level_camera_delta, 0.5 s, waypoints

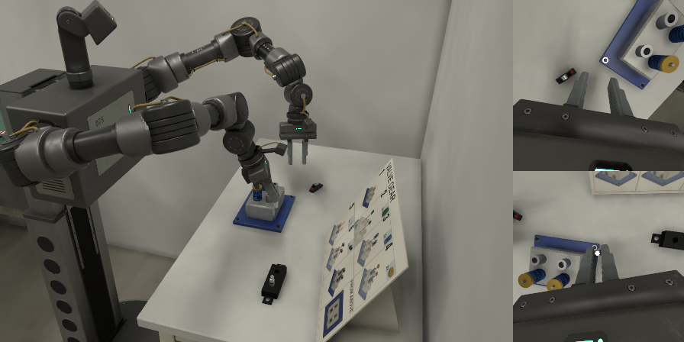R 49 694 1063, 45 89 3, 5 0 -100, 10. L 127 698 1274, 1 97 -23, -100 0 -5, 32. Base. Camera 830, 0 50 87, 100 0 0

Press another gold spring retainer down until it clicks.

R502493617500497500490 L558544531505570498500
